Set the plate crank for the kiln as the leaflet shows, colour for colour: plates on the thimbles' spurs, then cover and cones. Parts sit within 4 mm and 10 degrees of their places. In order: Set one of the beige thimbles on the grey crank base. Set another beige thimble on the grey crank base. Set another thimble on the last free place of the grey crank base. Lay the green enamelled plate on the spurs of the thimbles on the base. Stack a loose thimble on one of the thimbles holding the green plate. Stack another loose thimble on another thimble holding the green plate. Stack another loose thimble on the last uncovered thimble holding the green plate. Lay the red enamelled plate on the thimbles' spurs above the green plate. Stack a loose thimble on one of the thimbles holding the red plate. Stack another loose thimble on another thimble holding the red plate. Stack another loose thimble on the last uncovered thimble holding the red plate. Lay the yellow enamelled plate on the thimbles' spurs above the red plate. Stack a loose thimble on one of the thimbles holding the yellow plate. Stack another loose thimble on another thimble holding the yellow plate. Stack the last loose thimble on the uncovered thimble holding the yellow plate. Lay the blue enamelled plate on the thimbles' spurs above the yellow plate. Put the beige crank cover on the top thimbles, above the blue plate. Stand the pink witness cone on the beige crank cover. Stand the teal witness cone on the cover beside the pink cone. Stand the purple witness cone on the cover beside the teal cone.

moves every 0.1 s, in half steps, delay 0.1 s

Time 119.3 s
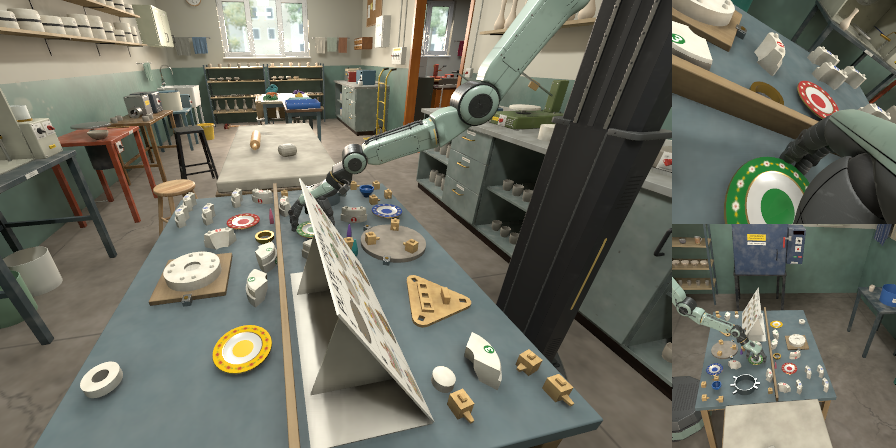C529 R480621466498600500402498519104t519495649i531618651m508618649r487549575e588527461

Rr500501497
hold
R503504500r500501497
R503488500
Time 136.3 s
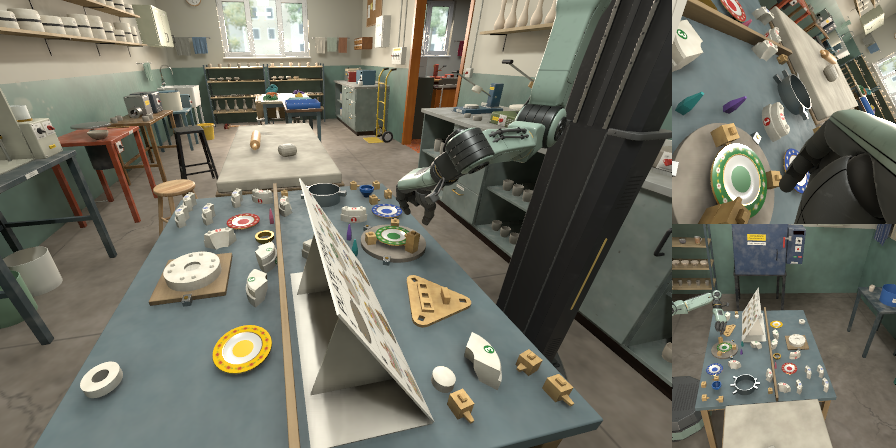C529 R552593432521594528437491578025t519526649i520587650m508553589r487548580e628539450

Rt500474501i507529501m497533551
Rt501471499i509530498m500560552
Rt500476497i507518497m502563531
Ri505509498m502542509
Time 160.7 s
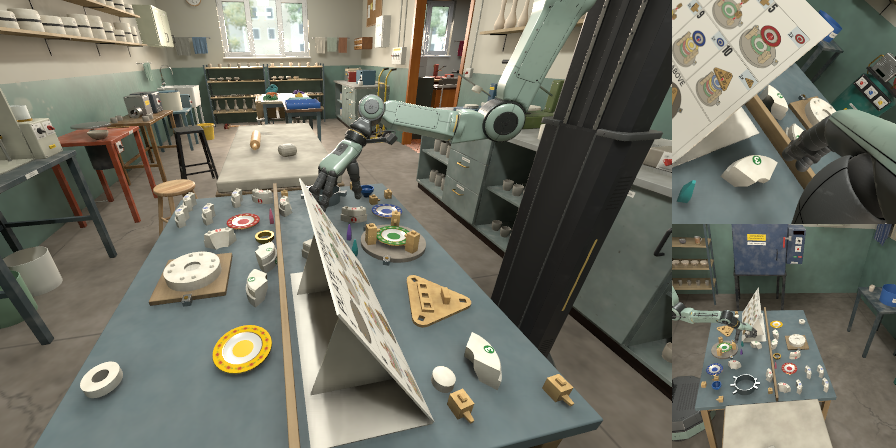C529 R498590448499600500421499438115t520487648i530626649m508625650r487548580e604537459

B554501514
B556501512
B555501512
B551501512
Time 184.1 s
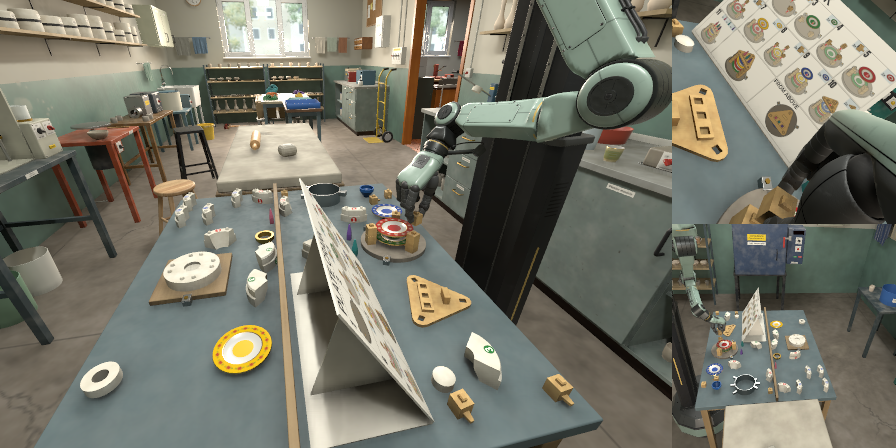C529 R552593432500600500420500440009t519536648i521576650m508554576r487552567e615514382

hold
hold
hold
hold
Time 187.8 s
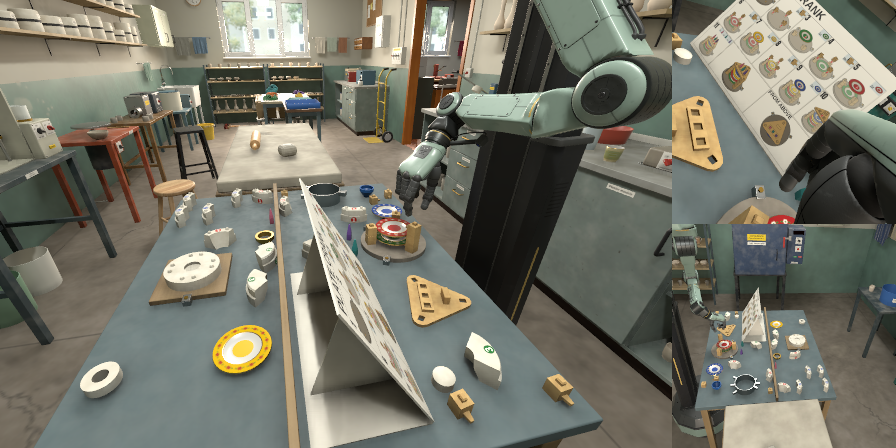C529 R552587432499600499420498440025t520526649i520588650m508552589r487548580e611513379

hold
Rt500496501i500505501m500500505
Rt500484502i502517502m499506526
Rt500472501i505528501m498532551
Rt500468498i508526499m498561552
Rt500477497i507518497m500560531
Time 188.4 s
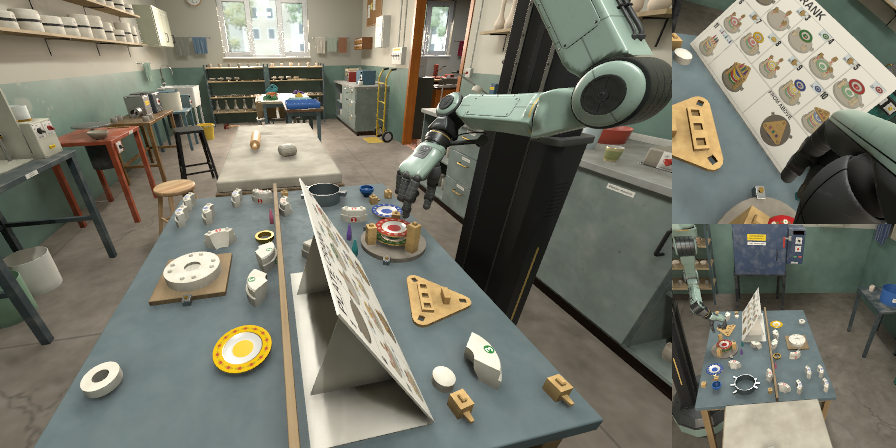C529 R552587432499600499420498440053t519510651i522606653m506559619r487548580e611513380

Ri506510497m502539509
Rm503520500
hold
hold
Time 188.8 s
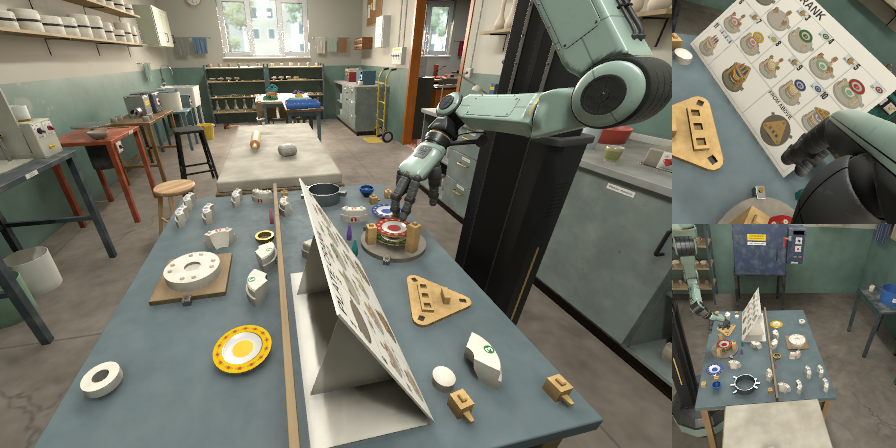C529 R552587432499600499420498440114t520488648i530620651m507621650r487548580e611513380

hold
hold
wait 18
R486494517t500506501i501502499m500499500
R467486538497498500500t500509501i501498499m500495500
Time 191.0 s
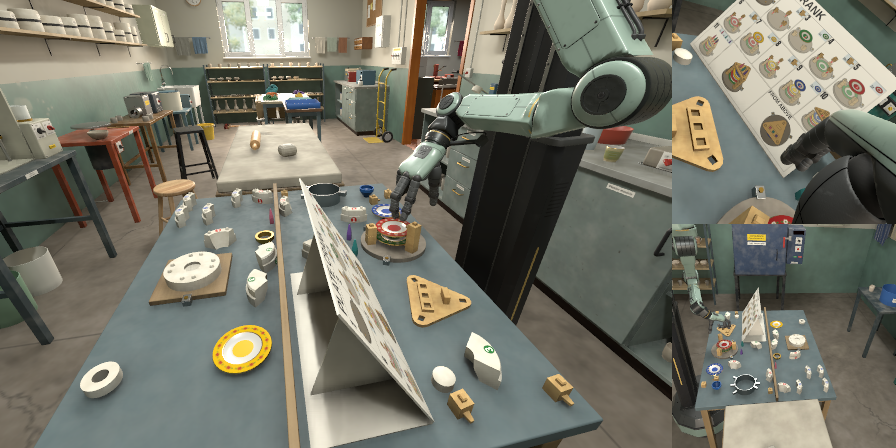C529 R552587432499600499420498440115t520487648i530620651m508626650r487548580e611513380

R449476556496498499500t500511501i500496499m500492500
R432470568494498498500t500511500i500493499m500490500
R422464568494496498500t500511500i500491499m500489500
R419460559494494498500t500511500i500490500m500489500
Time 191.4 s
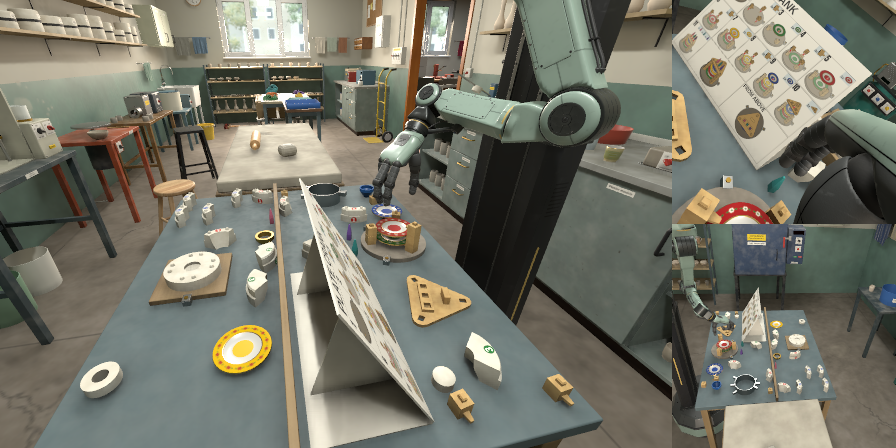C529 R540581445500600496421497438094t520502649i531613650m508616650r487548580e611525397

R415454540494494498500t500511500i500490500m500489500
R411446520496494499500t500511500i500490500m500489500
R420446491498494499500t500511500i500489500m500489500
R438452462500494497500t500510500i500489500m500489500
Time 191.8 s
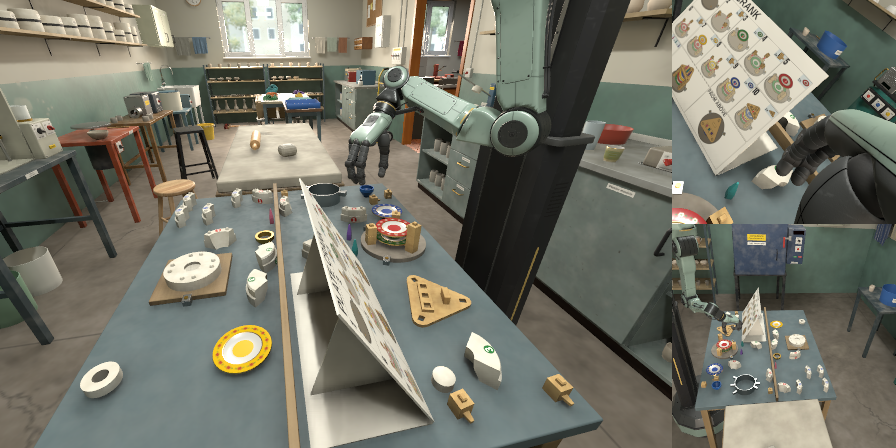C529 R521570452503600493425497434066t520515649i531600650m508602650r487548580e601536422

R449456442500494497500t500508500i500490500m500489500
R465460430501494498500t500501500i500495500m500495500
R476466424503496500500t500502500i500496500m500495500
R482472420502498501500t500501500m500499500
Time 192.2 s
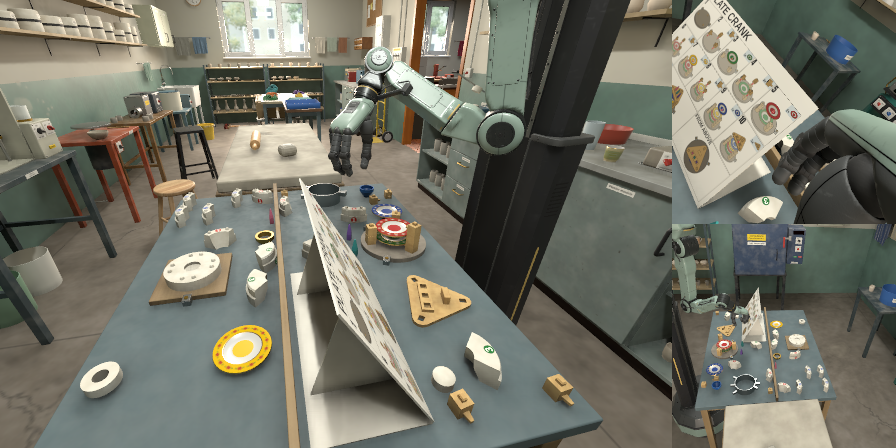C529 R510561439507600495428501431048t520523649i531589650m508591650r487548580e596539434

R488476420500498500500t500499500i500499500
R492478421500496500500t499500500m500499500
R496484422501498498500t500501500
R500490421502500501500
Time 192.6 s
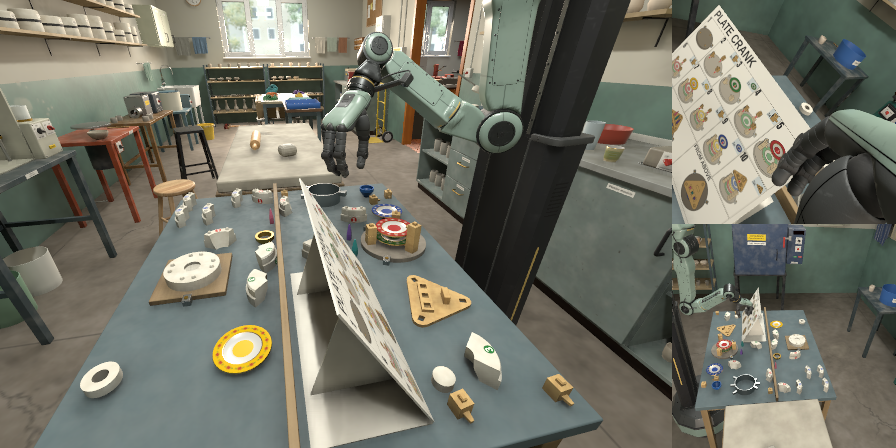C529 R507556422508600497429503429046t519523649i531588650m508589650r487548580e596539439

R503494420502500501500
R509498420
R512506420500502500500
R513510421502504501500
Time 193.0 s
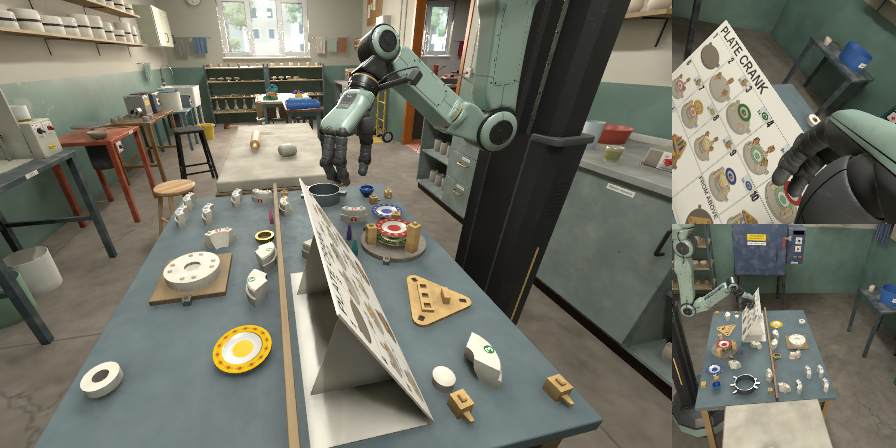C529 R508554404508600499429505430045t520524649i531588650m508588650r487548580e594539444

R517514422502504501500
R520520425499506502500
R523526425499506502500
R528530426500508503500
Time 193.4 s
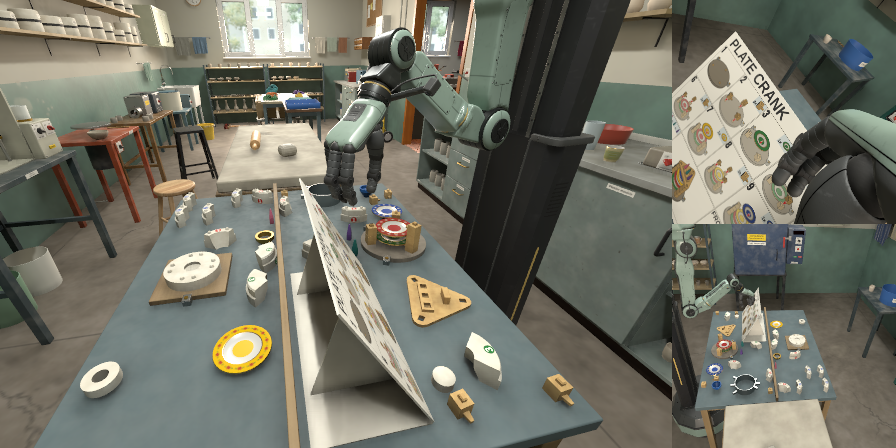C529 R511558386508600500426506433044t520524649i531588650m508588650r487548580e591539447

R530534426500508503500
R533538425499508502500
R535544424499510502500
R537548424500512503500
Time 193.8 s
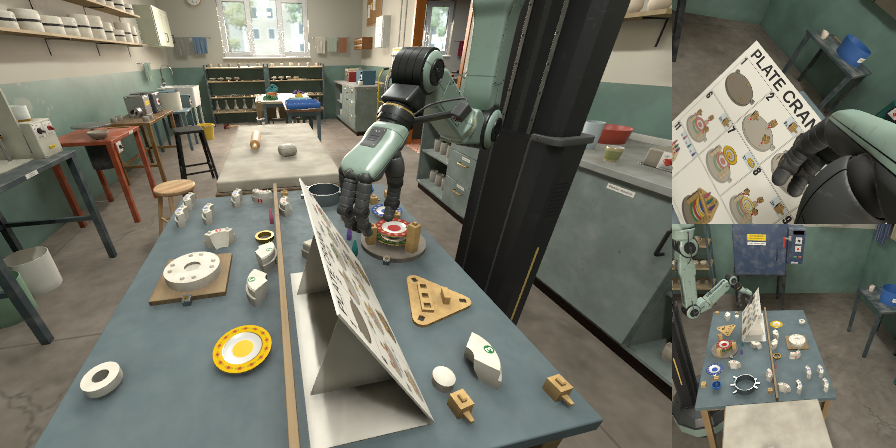C529 R517565368507600500422505438044t520524649i531588650m508588650r487548580e588540449

R543552423500512503500
R546558423500512503500
R550564421500514503500
R553568421499516504500
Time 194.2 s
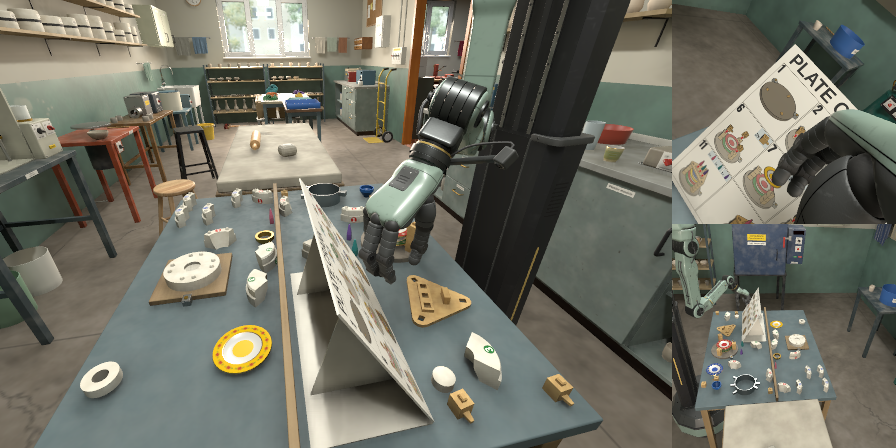C529 R527577350505600501416504446044t520524649i531588650m508588650r487548580e583540446

R553570424497516503500
R554570425497516503500
R555570428500516503500
R554568433500516503500
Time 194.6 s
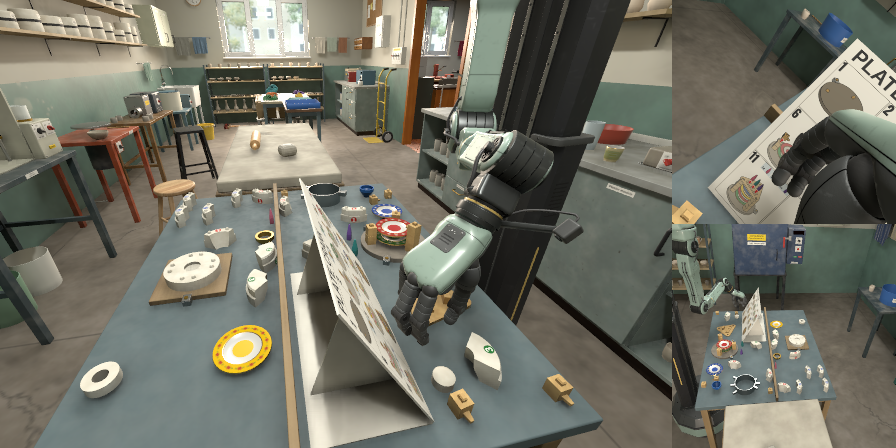C529 R539593333502600500410501457044t520524649i531588650m508588650r487548580e580540436

R543556445499514502500
R531540461499508502500
R517522480499504502500
R507508495
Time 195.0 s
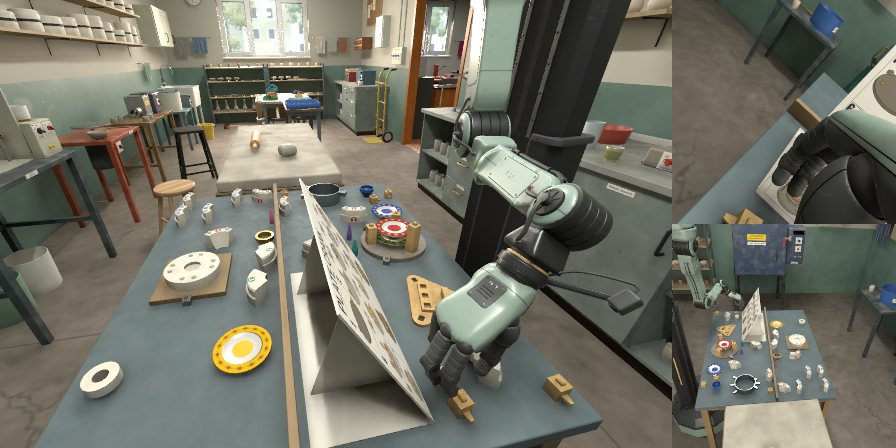C529 R547604322499600501406500465044t520524649i531588650m508588650r487548580e579538422

hold
hold
hold
hold
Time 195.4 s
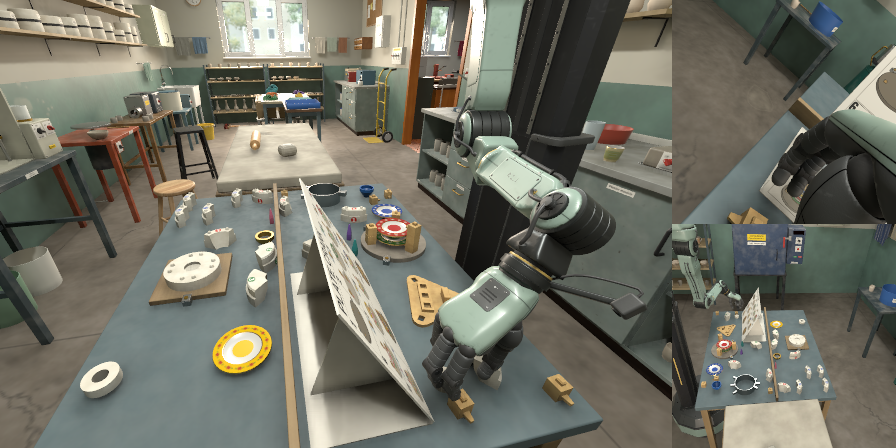C529 R547604322499600500406499466044t520524649i531588650m508588650r487548580e580538422

hold
R502520501t500502500i500497500m500497500
R502540501t500501500i500499500m500499500
R500554500t500505499i500497499m500498499r500500499
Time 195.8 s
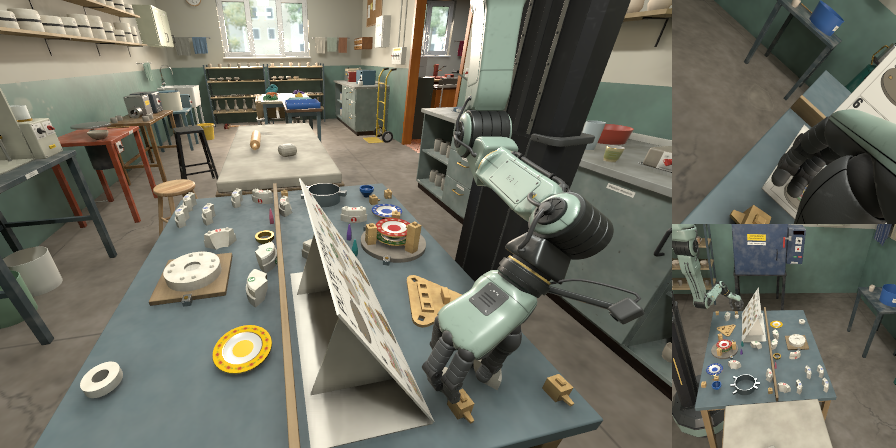C529 R548608322500600500406500465042t520525649i531586650m508587650r487548580e580538421

R500558500498500499500t500501500i500498500m500499500r499500500
R500548500i500499500r500500501
R500530500t500505500i500498500m500497500r500500499
R502512501500500500500t500501500i500499500m500499500r501500500
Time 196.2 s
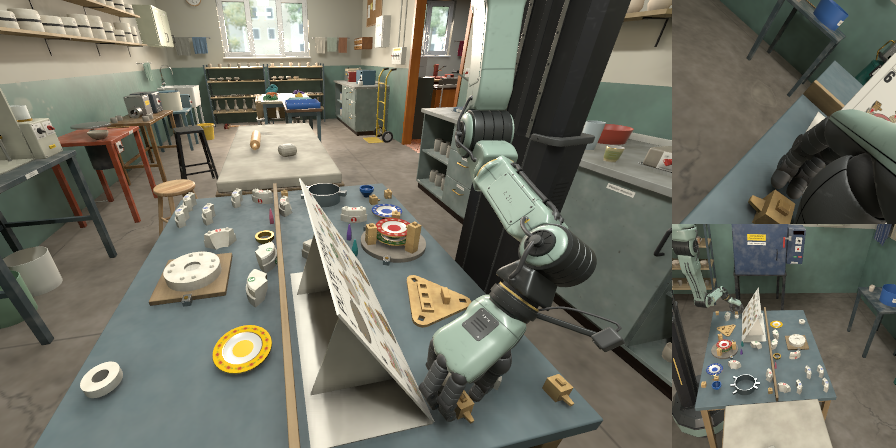C529 R548619321500600500406500466039t520527649i531585650m508585650r486548580e579538419

Rt500502500i500499500m500499500
R500500500m500499500
hold
Rt500501500i500499500
Rt500504500i500496500m500496500
Rt500505500i500496500m500496500
